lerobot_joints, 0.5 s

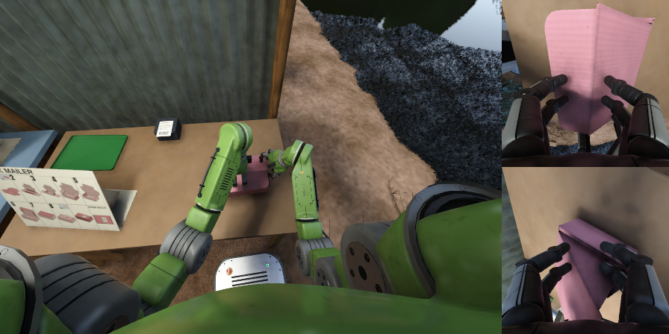R joints 3 -7 17 106 161 111 -57, 518 -147 118, 41 28 -87, -82 -30 -49, 44, tips 18 -30 147, 18 30 147, -18 30 146, -18 -31 146. L joints -31 -14 68 62 117 147 -30, 453 -9 179, 8 2 -100, 100 0 8, 54, tips 18 35 146, 18 -35 146, -18 -35 146, -18 35 147. Torso joints 757. Base. Camera 100 -11 809, 52 -7 -85, -14 -99 0
{"right_j1.pos": 2.9, "right_j2.pos": -7.2, "right_j3.pos": 16.7, "right_j4.pos": 106.3, "right_j5.pos": 161.3, "right_j6.pos": 110.8, "right_j7.pos": -56.8, "right_grip.pos": 35, "right_thumb_x.pos": 18.5, "right_thumb_y.pos": -30.1, "right_thumb_z.pos": 146.7, "right_index_x.pos": 18.4, "right_index_y.pos": 29.8, "right_index_z.pos": 146.8, "right_middle_x.pos": -18.4, "right_middle_y.pos": 29.7, "right_middle_z.pos": 146.3, "right_ring_x.pos": -18.4, "right_ring_y.pos": -30.6, "right_ring_z.pos": 146.3, "left_j1.pos": -31.0, "left_j2.pos": -13.6, "left_j3.pos": 67.6, "left_j4.pos": 61.7, "left_j5.pos": 117.2, "left_j6.pos": 146.7, "left_j7.pos": -29.6, "left_grip.pos": 43, "left_thumb_x.pos": 18.4, "left_thumb_y.pos": 34.9, "left_thumb_z.pos": 146.3, "left_index_x.pos": 18.4, "left_index_y.pos": -34.8, "left_index_z.pos": 146.5, "left_middle_x.pos": -18.4, "left_middle_y.pos": -35.0, "left_middle_z.pos": 146.3, "left_ring_x.pos": -18.4, "left_ring_y.pos": 34.8, "left_ring_z.pos": 146.7, "t1.pos": 757.1, "forward.pos": 0.0, "left.pos": 0.0, "turn_left.pos": 0.0}

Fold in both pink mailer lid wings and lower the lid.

{"right_j1.pos": 2.9, "right_j2.pos": -7.1, "right_j3.pos": 16.8, "right_j4.pos": 106.0, "right_j5.pos": 161.1, "right_j6.pos": 110.8, "right_j7.pos": -56.7, "right_grip.pos": 35, "right_thumb_x.pos": 18.5, "right_thumb_y.pos": -30.2, "right_thumb_z.pos": 146.7, "right_index_x.pos": 18.4, "right_index_y.pos": 29.9, "right_index_z.pos": 146.8, "right_middle_x.pos": -18.4, "right_middle_y.pos": 27.9, "right_middle_z.pos": 146.1, "right_ring_x.pos": -18.4, "right_ring_y.pos": -25.6, "right_ring_z.pos": 146.1, "left_j1.pos": -30.8, "left_j2.pos": -13.5, "left_j3.pos": 65.5, "left_j4.pos": 63.5, "left_j5.pos": 118.9, "left_j6.pos": 145.0, "left_j7.pos": -28.3, "left_grip.pos": 43, "left_thumb_x.pos": 18.4, "left_thumb_y.pos": 34.8, "left_thumb_z.pos": 146.4, "left_index_x.pos": 18.4, "left_index_y.pos": -35.1, "left_index_z.pos": 146.5, "left_middle_x.pos": -18.4, "left_middle_y.pos": -35.2, "left_middle_z.pos": 146.3, "left_ring_x.pos": -18.4, "left_ring_y.pos": 35.1, "left_ring_z.pos": 146.7, "t1.pos": 757.1, "forward.pos": 0.1, "left.pos": 0.2, "turn_left.pos": 0.0}
